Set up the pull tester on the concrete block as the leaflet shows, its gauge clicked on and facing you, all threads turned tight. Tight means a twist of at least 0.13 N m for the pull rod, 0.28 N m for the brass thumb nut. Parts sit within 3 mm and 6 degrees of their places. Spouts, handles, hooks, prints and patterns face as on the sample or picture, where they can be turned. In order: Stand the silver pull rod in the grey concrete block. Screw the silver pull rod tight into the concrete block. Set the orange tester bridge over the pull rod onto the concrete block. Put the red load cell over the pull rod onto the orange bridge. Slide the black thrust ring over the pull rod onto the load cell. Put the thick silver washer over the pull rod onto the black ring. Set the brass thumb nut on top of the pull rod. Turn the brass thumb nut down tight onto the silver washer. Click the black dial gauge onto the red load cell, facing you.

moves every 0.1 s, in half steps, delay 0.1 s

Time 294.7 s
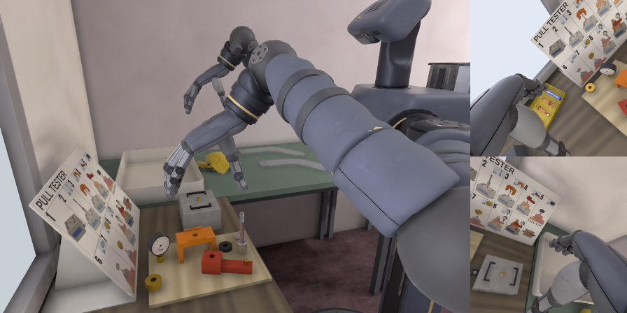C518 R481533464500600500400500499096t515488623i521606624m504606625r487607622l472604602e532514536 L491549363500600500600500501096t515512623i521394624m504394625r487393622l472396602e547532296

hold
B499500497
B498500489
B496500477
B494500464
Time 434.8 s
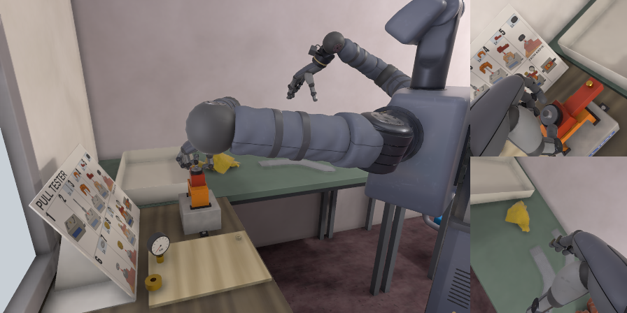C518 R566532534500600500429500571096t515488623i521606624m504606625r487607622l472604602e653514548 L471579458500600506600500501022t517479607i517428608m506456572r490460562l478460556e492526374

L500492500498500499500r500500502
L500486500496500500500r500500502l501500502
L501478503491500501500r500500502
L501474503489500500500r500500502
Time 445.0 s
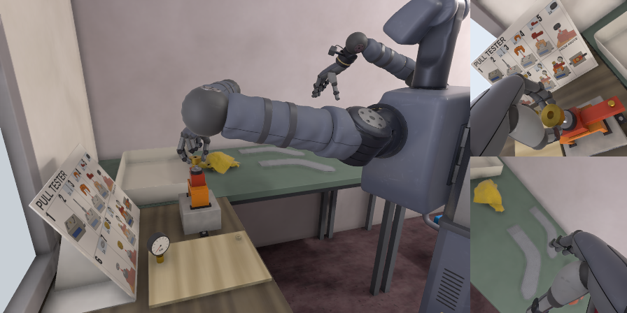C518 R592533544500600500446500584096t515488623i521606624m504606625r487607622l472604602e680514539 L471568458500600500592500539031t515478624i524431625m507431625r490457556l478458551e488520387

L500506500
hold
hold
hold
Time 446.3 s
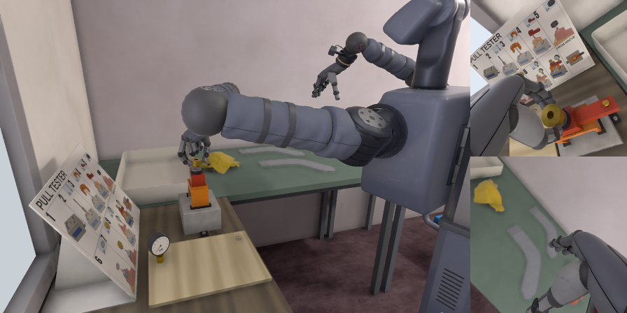C518 R592533544500600500446500584096t515488623i521606624m504606625r487607622l472604602e680514539 L471571458500600503592499539032t515478624i524431625m507431625r490457556l478458551e488520386

hold
L500498500498514499500
L502498501498534499500
L502498501497560501500
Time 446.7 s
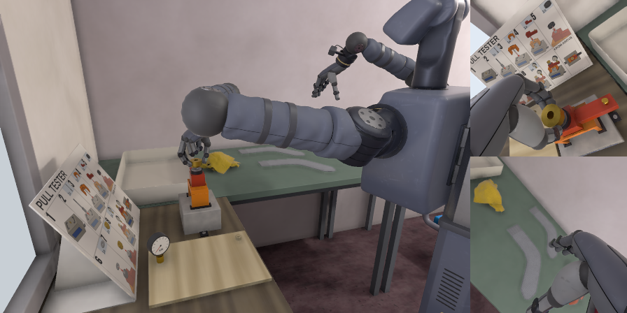C518 R592533544500600500446500584096t515488623i521606624m504606625r487607622l472604602e680514539 L471571458501600502596499528031t516478624i524431625m507431625r490457556l478458551e489522383

L499500502499582502500
L501500503499592502500
L502498501499594502500
L502498501499594502500
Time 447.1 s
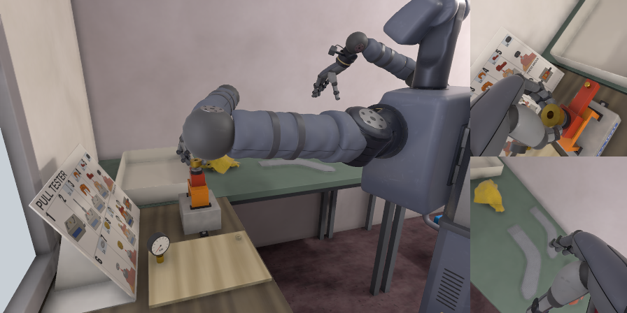C518 R592532544500600500446500584096t515488623i521606624m504606625r487607622l472604602e680514539 L471571458500600500594500466031t516477624i524431626m507431625r490457556l478458551e492530368

L502500501500594500500
L502498501500596500500
L502498501500596500500
L502498501500594500500
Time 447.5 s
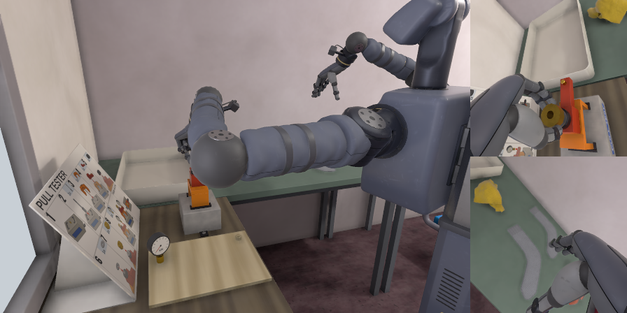C518 R592532544500600500446500584096t515488623i521606624m504606625r487607622l472604602e680514539 L471571458500600500550499413031t516477624i524431626m507431625r490457556l478458551e496537359

L502498501502594501500
L502498501502594501500t499489498m499505499
L503498499500594500500
L503498499500596500500e478466552
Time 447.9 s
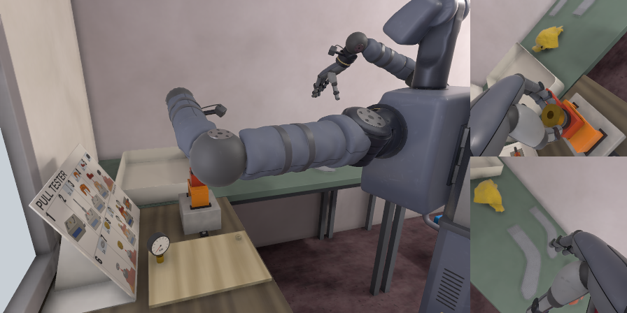C518 R592532544500600500446500584096t515488623i521606624m504606625r487607622l472604602e680514539 L471571458500600500484500401031t515477624i524431626m506431625r490457556l478458551e494535363

L502498501500596500500
L500498500502594501500e478458571
L503498499502594501500
L501498498500594500500
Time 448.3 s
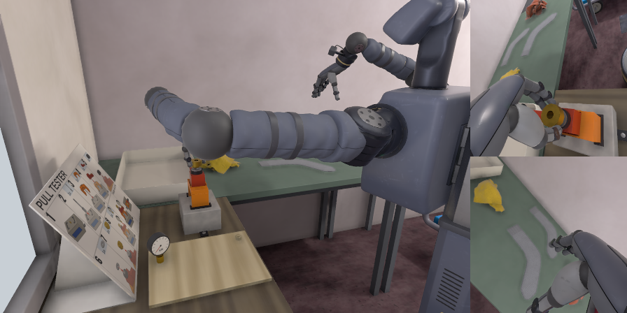C518 R592533544500600500446500584096t515488623i521606624m504606625r487607622l472604602e680515539 L471571458500600500425500434031t515477624i524431626m506431626r490457556l478458551e489526377

L500500500500596500500
L502498501500594500500
L502498501499594502500e493484585
L500498500499594502500
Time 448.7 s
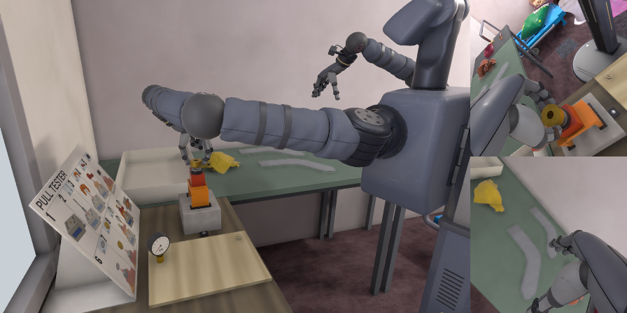C518 R592532544500600500446500584096t515488623i521606624m504606625r487607622l472604602e680514539 L471571458500600500400500498031t515477624i524431626m506431626r490457556l478458551e487523396

L501498498500588500500e504480563
L501498498498556499500
hold
hold
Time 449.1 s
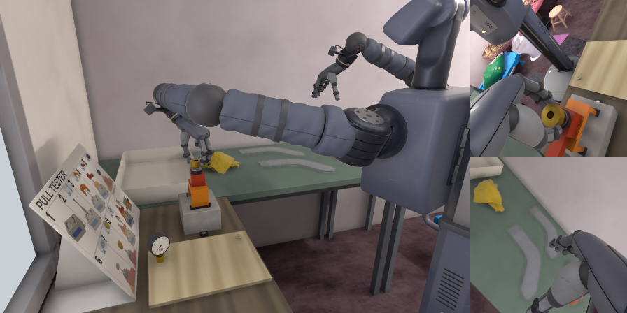C518 R592533544500600500446500584096t515488623i521606624m504606625r487607622l472604602e680514539 L471571458501600500408501539031t515477624i524431626m506431626r490457556l478458551e487521405

hold
L500498500502496501500t500492499i500505499m501504499
L500498500502492501500t500497500i500502500m500501500
L501498498500480500500t500501500i500499500m500499500
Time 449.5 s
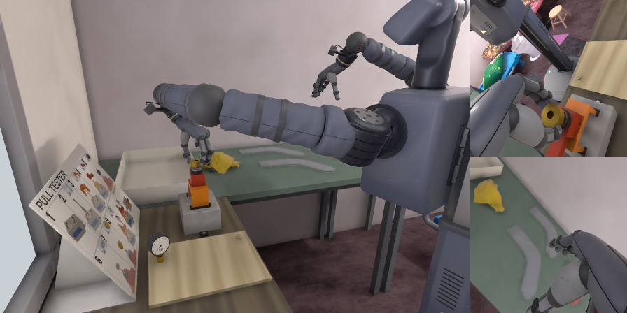C518 R592533544500600500446500584096t515488623i521606624m504606625r487607622l472604602e680514539 L471571458500600500407500536032t514478625i524430626m506430626r490457556l478458551e487521404

L500500500500464500500t500502500i500498500m499498500
L500500500500436500500t501503500i500496500m500497500
L501500498500412500500t501504500i500496500m500496500e501506430
L501498498500400500500t500503500
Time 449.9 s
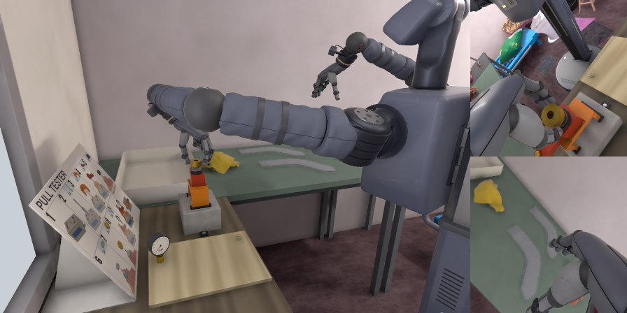C518 R592533544500600500446500584096t515488623i521606624m504606625r487607622l472604602e680514539 L471571458500600500400500493039t515481625i524427626m506427626r490457556l478458551e487522395

L501498498500398500500t500501500r500502504l500502504
L500500500502398501500r500501504l500501503
L500500500502398501500r500502507l501502506
L500500500502398501500m501500499l501501503
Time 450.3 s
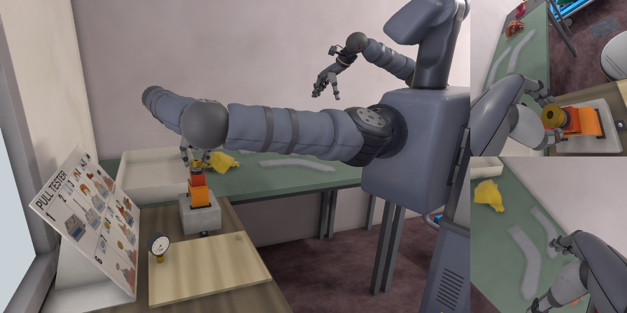C518 R592533544500600500446500584096t515488623i521606624m504606625r487607622l472604602e680514539 L471571458500600499432499427041t515482625i524426626m506425626r490459560l478460554e490528375

L503498499502398501500r500500504l500500502
L503498499500398500500t500499500r500500502l500500502
L502498501501400498500r500500502
L501500503501402498500
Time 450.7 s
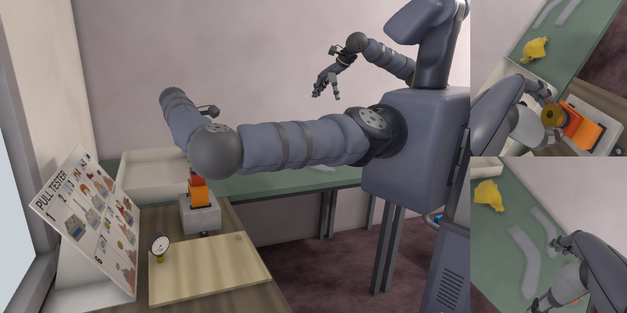C518 R592532544500600500446500584096t515488623i521606624m504606625r487607622l472604602e680514539 L471571458500600499499499400041t515481625i524425626m507425625r490459564l478460558e495535361

L500500500500404500500r500500502l500500502
L500500500500402500500
L500500500500402500500
L499500502500400500500l501500501e483470534
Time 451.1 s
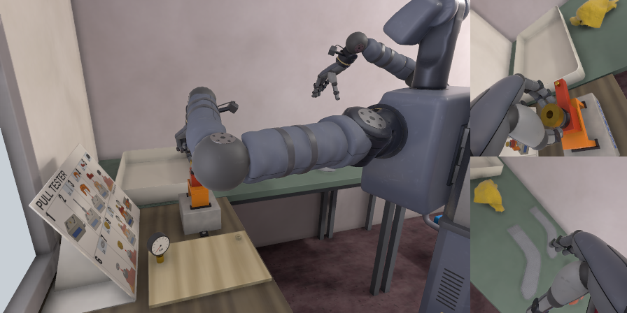C518 R592532544500600500446500584096t515488623i521606624m504606625r487607622l472604602e680514539 L471571458501600500565499424041t515481625i524425626m507425625r490459566l478461559e496536360

L499500502499398502500r500501500
L499500502499396502500e473444571
L497500501500396500500
L496496499498396499500e480440593
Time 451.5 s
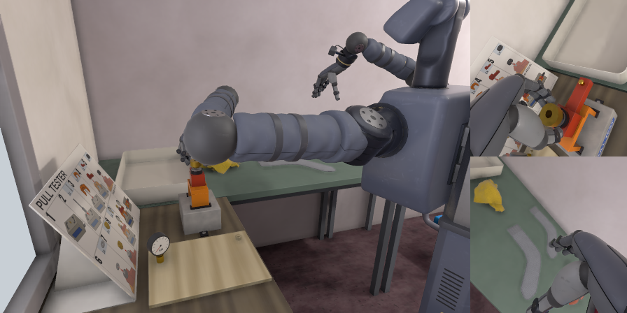C518 R593533544500600500446500584096t515488623i521606624m504606625r487607622l472604602e680514539 L471571458500600501599500488041t515481625i524425626m507425625r490460566l479461560e491526374

L500500500498398499500
L500500500497426501500
L500500500498466499500
hold
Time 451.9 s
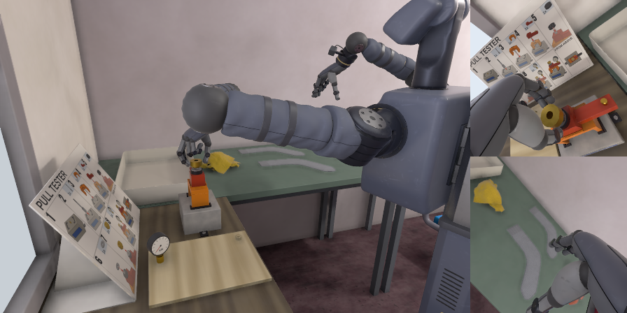C518 R592533544500600500446500584096t515488623i521606624m504606625r487607622l472604602e680514539 L471571458499600500592500539041t515481625i524425626m507425625r490460566l479461560e488519387

hold
hold
hold
L502502501498512499500t500494499i500507499m500505500
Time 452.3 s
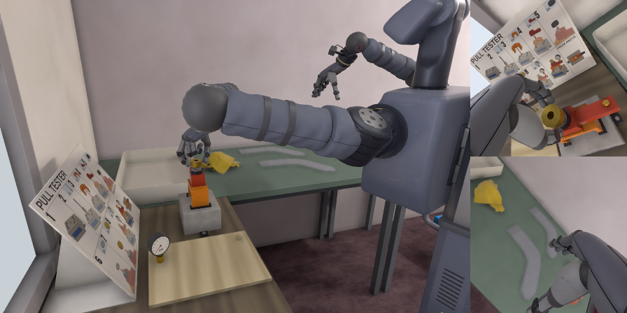C518 R592533544500600500446500584096t515488623i521606624m504606625r487607622l472604602e680514539 L471571458500600500592500539041t515481625i524425626m507425625r490460566l479461560e488519388

L501500498498528499500e504502474
L499500497500556500500t500494500i500506500
L500500500502580501500t501500500i499500500m499500500
L501500498500592500500t500495499i499501499m500501499r500500499l500500499
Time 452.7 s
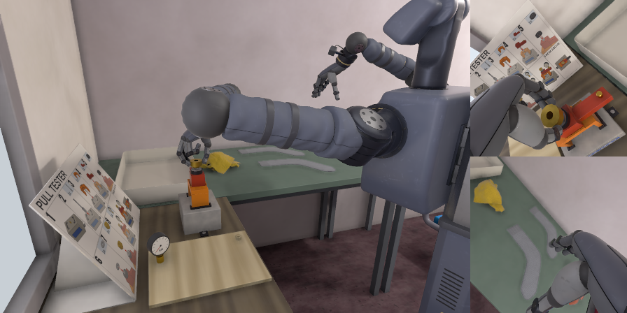C518 R593533544500600500446500584096t515488623i521606624m504606625r487607622l472604602e680514539 L471571458500600500600500503033t516478625i524430626m506429625r490460566l479461560e490523378

L501500498500596500500t499491498i499504499m500503499r500500497l500500497
L500500500500596500500t499488498i500506499m500505499
L500500500502596501500t499490498r500500497
L500500500503596499500t499489498i500507499m500506499r500500497l501499498
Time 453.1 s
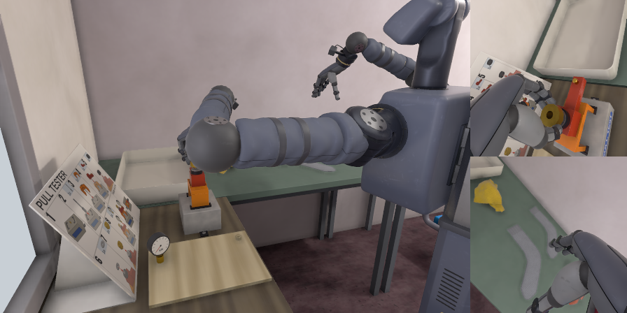C518 R592532544500600500446500584096t515488623i521606624m504606625r487607622l472604602e680514539 L471571458500600499578499438031t516476624i524430625m506430625r490460563l479461557e494534363

L498500499501594498500i499506499r500500497l501499498
L498500499500594500500r500500497l501499498
L500500500502596501500r500500497l500500498
L500500500502596501500
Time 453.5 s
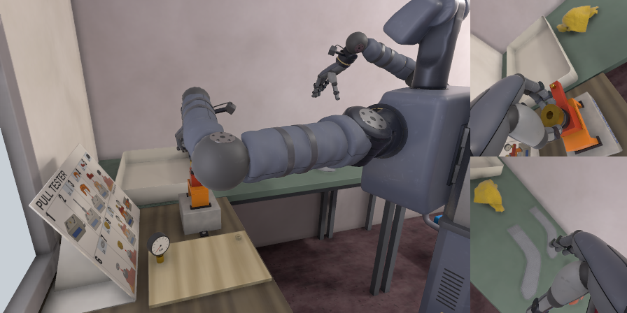C518 R593533544500600500446500584096t515488623i521606624m504606625r487607622l472604602e680514539 L471571458500600500520499402031t515476624i524431625m506430625r490460560l479460555e496536359

L500500500500596500500r500499497l500500498
L500500500500596500500e479464550
L500500500500596500500l500499498
L500500500500596500500e477456573
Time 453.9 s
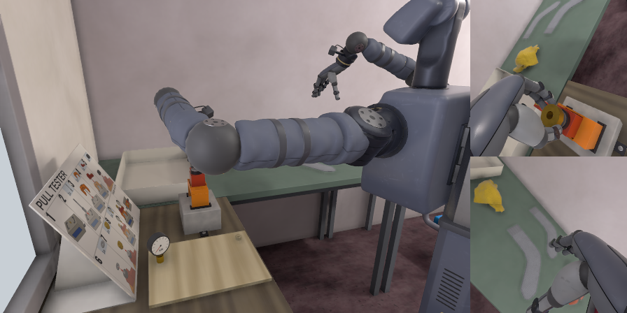C518 R592532544500600500446500584096t515488623i521606624m504606625r487607622l472604602e680514539 L471571458500600500453500412031t516476624i524431625m506430625r490459557l479459553e492530369

L500500500500596500500m500505498r499499499
L500500500499596502500
L502500501497596501500
L500500500498596499500t498489498r500498499l500499499e490474595
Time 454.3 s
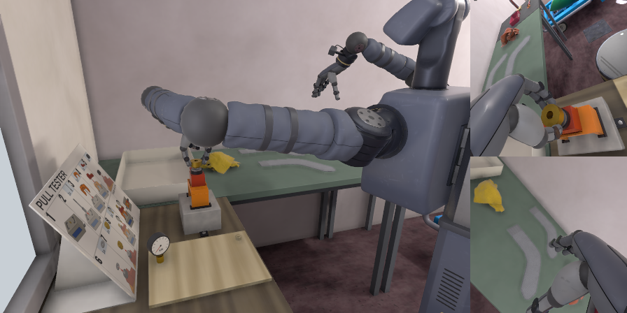C518 R592532544500600500446500584096t515488623i521606624m504606625r487607622l472604602e680514539 L471571458500600501407500463031t516476624i524431625m506430625r490459557l478459552e488524386

L500500500498596499500
L502500501497596501500
L502500501497590501500e502488569
L502500501497558501500
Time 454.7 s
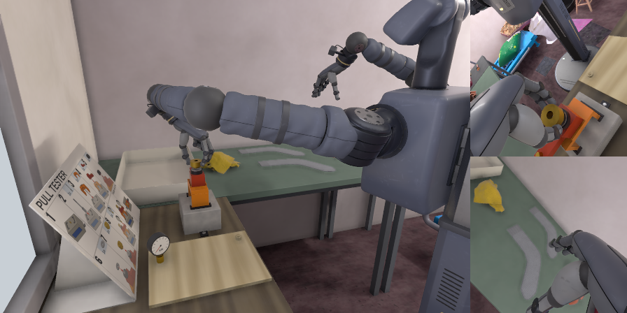C518 R592532544500600500446500584096t515488623i521606624m504606625r487607622l472604602e680514539 L471571458500600501404500529031t516476625i524431625m506430625r490457556l478458551e487521402

L502500501497524501500
hold
hold
L502500501497496501500t498492498i500504499m500503499
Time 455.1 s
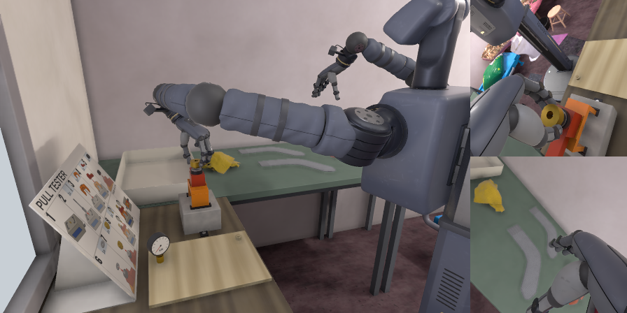C518 R592532544500600500446500584096t515488623i521606624m504606625r487607622l472604602e680514539 L471571458500600501408500539031t515476625i524431625m506430625r490457556l478458551e487520404

L502500501497490501500t499497500i500501500m500501500
L502500501498480499500t500501500i500499500m500499500
L502500501500464500500t500502500i499498500m500498500
L500500500499436502500t501503500i499496500m500496500
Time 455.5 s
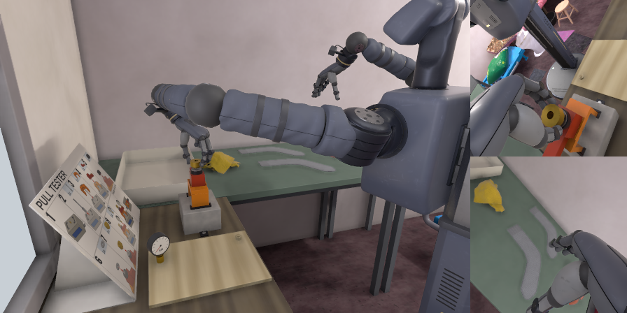C518 R592533544500600500446500584096t515488623i521606624m504606625r487607622l472604602e680514539 L471571459500600500403500524034t515478625i524429626m506429625r490457556l478458551e487521402

L499500497499412502500t500503500i500496500e501506430
L500500496500400500500t501503500m500498500
L501500496500398500500t500502500r500501502l500501501
L501498498500398500500r500502506l501502505
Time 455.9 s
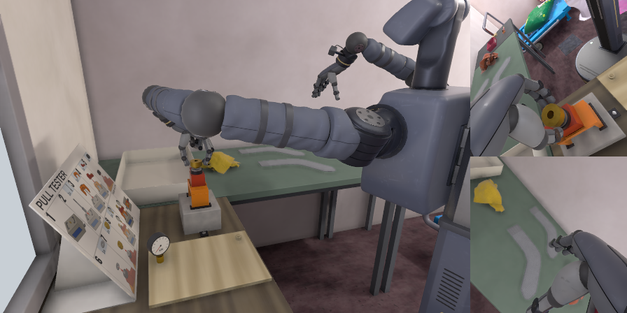C518 R592532544500600500446500584096t515488623i521606624m504606625r487607622l472604602e680514539 L471571458500600500410499457041t516482625i524425626m506426625r490457556l478458551e488524385

L500498500500398500500t499500500m500499500r500501505l501503505e522528403
L500500500500396500500r500501503l500501504
L503500499502398501500r500502504l500500503
L503500499502400501500t500499500l500500503
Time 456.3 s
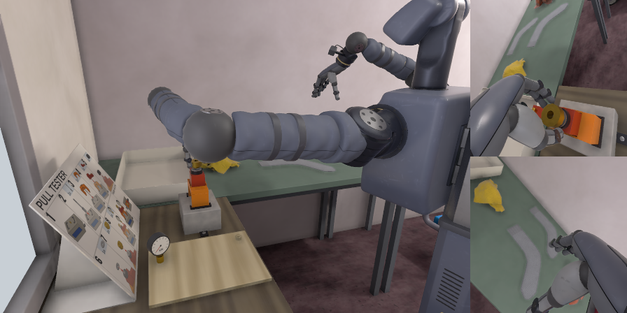C518 R592532544500600500446500584096t515488623i521606624m504606625r487607622l472604602e680514539 L471571458500600499464499407041t515482625i524425626m506425625r490459562l478460556e493531367

L500498500500402500500l500500502
L500500500500404500500r500500502
L500500500502406501500l501500501
L500500500500404500500r500499501
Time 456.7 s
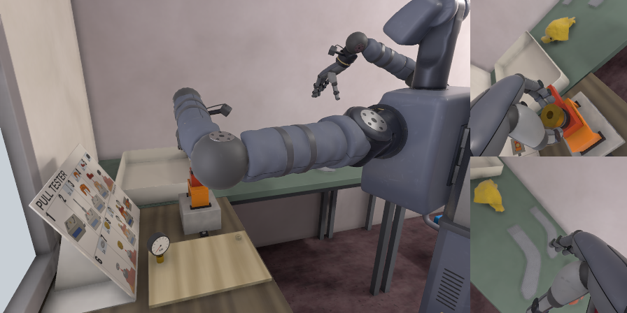C518 R592533544500600500446500584096t515488623i521606624m504606625r487607622l472604602e680514539 L471571458500600500533500405041t515481625i524425626m506425625r490461565l478460558e497537359

L500498500500402500500r500499501
L499500502500400500500l500501501
L499500502500398500500e478454552
L499500502500398500500
